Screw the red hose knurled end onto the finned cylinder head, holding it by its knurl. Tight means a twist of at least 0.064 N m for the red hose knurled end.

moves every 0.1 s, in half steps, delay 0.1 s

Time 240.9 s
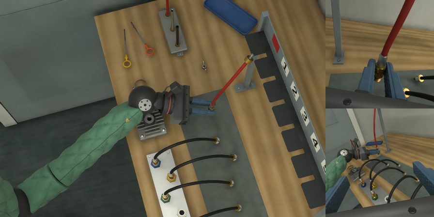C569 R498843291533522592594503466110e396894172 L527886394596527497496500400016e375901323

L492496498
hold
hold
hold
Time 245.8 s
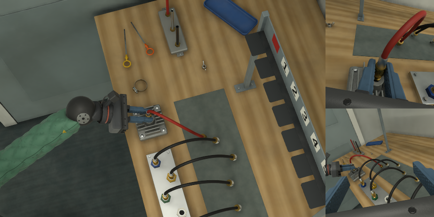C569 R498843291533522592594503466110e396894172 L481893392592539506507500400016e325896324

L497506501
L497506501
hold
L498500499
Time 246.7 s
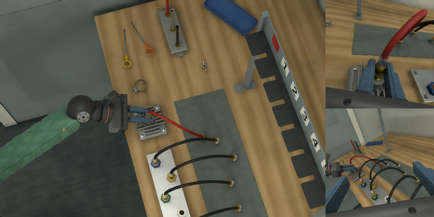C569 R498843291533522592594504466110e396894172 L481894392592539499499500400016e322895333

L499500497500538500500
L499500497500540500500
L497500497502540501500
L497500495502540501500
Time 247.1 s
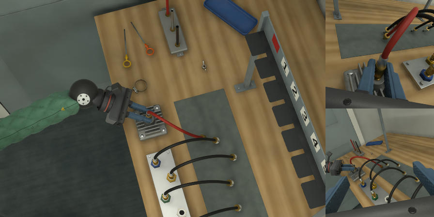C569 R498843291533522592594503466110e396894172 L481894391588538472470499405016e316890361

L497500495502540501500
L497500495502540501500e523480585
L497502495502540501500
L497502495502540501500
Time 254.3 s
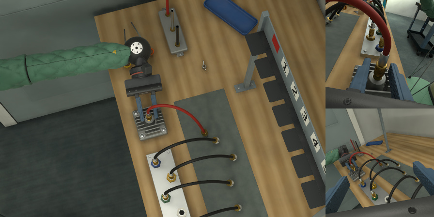C569 R498843291533522592594503466110e396894171 L480895389526526407404500473031e342874411

L504498499500432500500
L506496502501430498500
L505496504501432498500e421532400
L503498503498432499500
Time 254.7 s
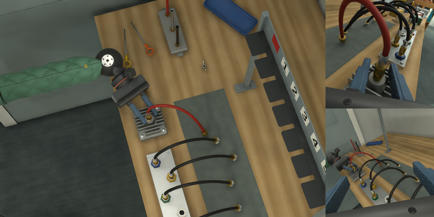C569 R498843291533522592594503466110e396894171 L481895390567527431428500430031e323880393

L503498503498430499500
R499498497 L503498505500430500500e449528380
L501496504501434498500
L501496504501436498500e481528372
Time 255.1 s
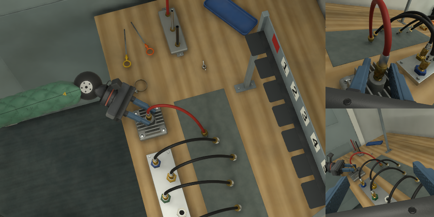C569 R498843291533522592594503466110e396894172 L481895391592526472471500404031e311886367

L501496504500444500500e501530368
L499496502500452500500
L500496500500468500468
L501498498500484500500
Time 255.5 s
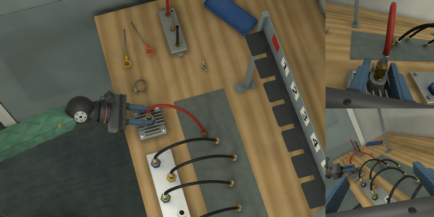C569 R498843291533522592594504466110e396894172 L481895392596526505505500400031e314892339

hold
hold
hold
hold
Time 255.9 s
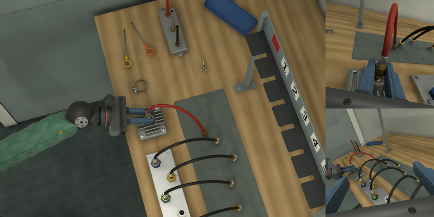C569 R498843291533522592594503466110e396894172 L481895392596526507507500400016e315893336

L498498499500506500500
L499498497500518500500
L499500497500532500500e471472634
L499500497500542500500e484468640
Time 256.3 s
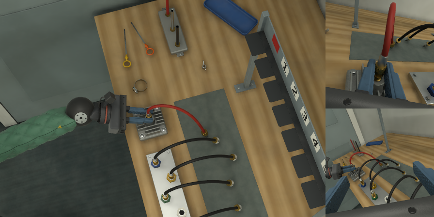C569 R498843291533522592594503466110e396894172 L481895392596526494494499400016e310889352

L497500495502550501500e499466645
L497500495502550501500
L497500495502548501500
L497500495502548501500e533466612
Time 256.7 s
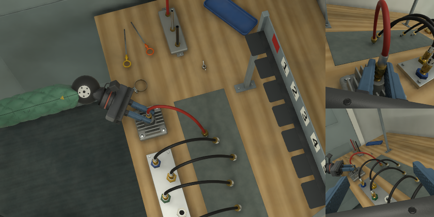C569 R498843291533522592594503466110e396894172 L481895391587525459457499410016e312882380

L497500495502550501500
L496500494502550501500
L496500494503550499500
L496500494503552499500
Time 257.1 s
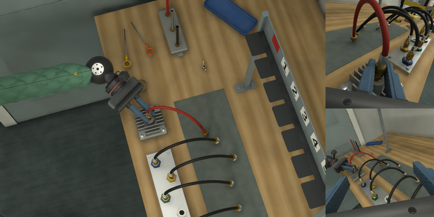C569 R498843291533522592594503466110e396894172 L481895390566525429427500432016e322876400

L496500494502552501500
L495500496502550501500
L495500496503550499500
L493500496503550499500
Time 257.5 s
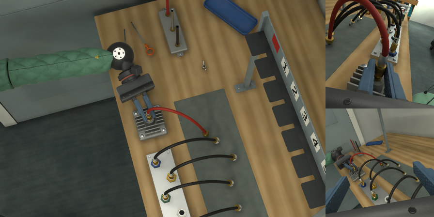C569 R498843291533522592594503466110e396894171 L480895389534525409406500465016e338871414

L494500498503544499500
L494500498503536499500
L494500500502524501500
hold
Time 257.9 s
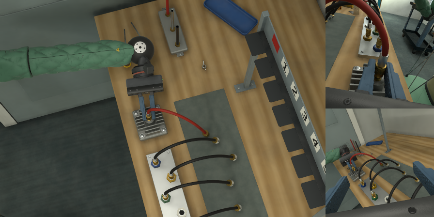C569 R498843291533522592594503466110e396894171 L479895389509525404400500491016e350868421

hold
hold
L497500501500502500515
hold
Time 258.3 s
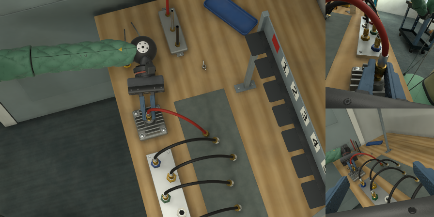C569 R498843291533522592594503466110e396894171 L479895389508525404400500492016e351868421

L498500499
hold
L499496496503494499500
L501496496503478499500e471512480
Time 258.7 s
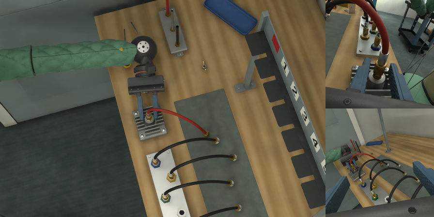C569 R498843291533522592594503466110e396894171 L479895390509526404400500491031e350868421

L501496496500460500500
L503496497500446500500
L504498499500434500500
L504498501500430500500
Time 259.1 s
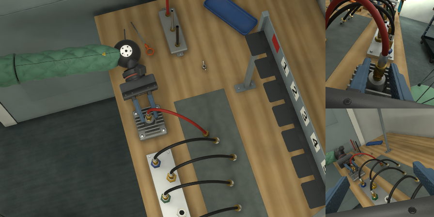C569 R498843291533522592594503466110e396894171 L480895389544526414411500455031e332872411

L503498503500432500500e412532410
L505498504500432500500
L505498504501430498500
L503498503501430498500
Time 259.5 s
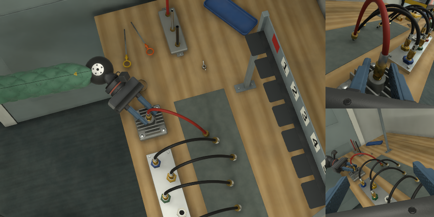C569 R498843291533522592594503466110e396894171 L481895390580527447445500417031e314877392

L501496504498436499500e455524407
L501494504499448497500
L501496503501456498500e490530408
L502496501500460500500
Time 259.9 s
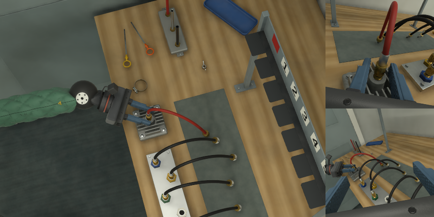C569 R498843291533522592594503466110e396894172 L481895392595526482482500402031e307882373

L499496502500462500500
L499498502500466500468
L499498497500476500500
hold
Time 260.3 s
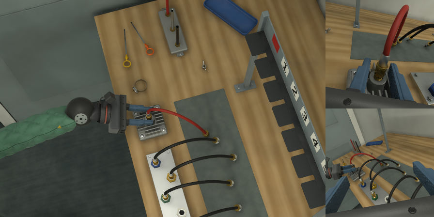C569 R498843290533522592594504466110e396894172 L481895392596526505505500400019e312891343

hold
hold
hold
hold
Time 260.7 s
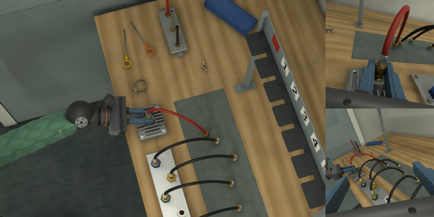C569 R498843291533522592594503466110e396894172 L481895392596526506506500400016e312891341

hold
Le512506483
L500498500e524512459
Le531514443
Le535514438
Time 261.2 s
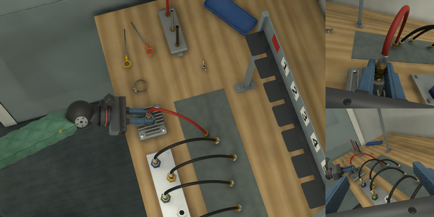C569 R498843291533522592594503466110e396894172 L481895392596526506506500400016e316893334

Le536512440
hold
hold
hold
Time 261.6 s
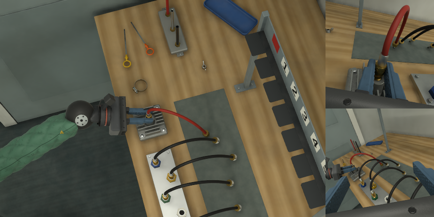C569 R498843290533522592594504466110e396894172 L481895392596526506506500400016e320894327

L498498499500510500500
L499498497500524500500e480494588
L499498497500538500500e480488618
L499498496500546500500
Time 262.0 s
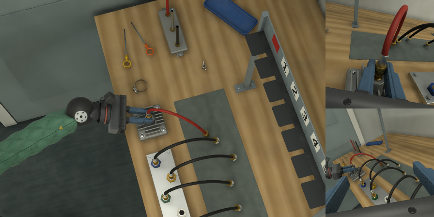C569 R498843291533522592594503466110e396894172 L481895392596526494494500400016e316893343

L499498496502550501500e498478642
R498498499 L497500495503550499500
L497500495503550499500
L498500493502550501500
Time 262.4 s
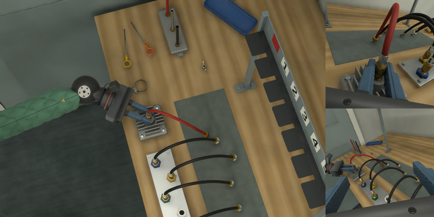C569 R498843291533522592594503466110e396894172 L481895391587525458457500410016e317887371

L497500495502550501500e546482591
L496500494502550501500
L496500494502550501500
L496500494502550501500
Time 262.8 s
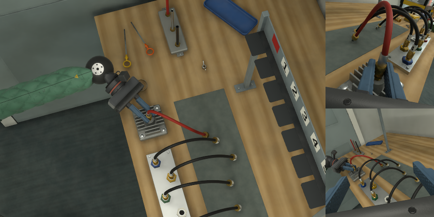C569 R498843291533522592594503466110e396894172 L480895390565526429426500432016e327883391

L496500494503550499500
L496500494503550499500
L493500496502550501500e581480560
L493500496500550500500
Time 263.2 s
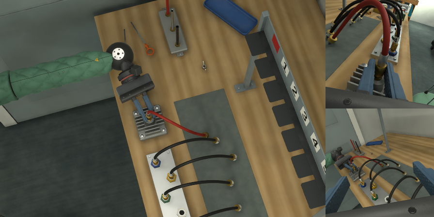C569 R498843291533522592594503466110e396894171 L480895389534526409406500465016e342878406

L494500498501542498500
L494498498503530499500
L496498499503516499500
hold
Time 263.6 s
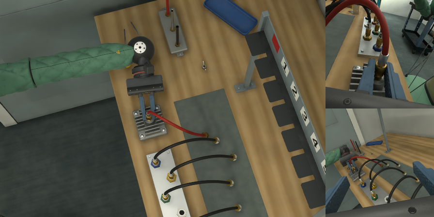C569 R498843291533522592594503466110e396894171 L479895389508526404400500491016e352875413

L496498499
hold
L496498499500500500515
hold
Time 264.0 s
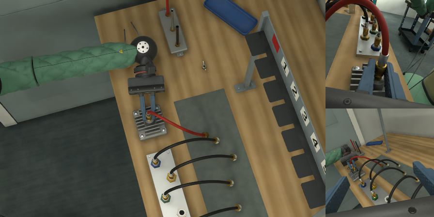C569 R498843291533522592594503466110e396894171 L479895389507526404400500493016e352875413

hold
hold
hold
L501498496502490501500
